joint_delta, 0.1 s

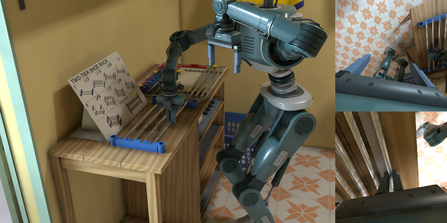R joints 75 11 -98 82 76 -78 14, 451 6 27, 1 0 -100, -86 51 -1, 11. L joints 144 70 -112 127 -58 103 -94, 299 279 352, -1 0 -100, 48 -88 0, 110. Torso joints 381. Base. Camera 694 1524 784, -14 -90 -42, -98 17 -5

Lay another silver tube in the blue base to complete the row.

R499500499499499501500515 B500500500
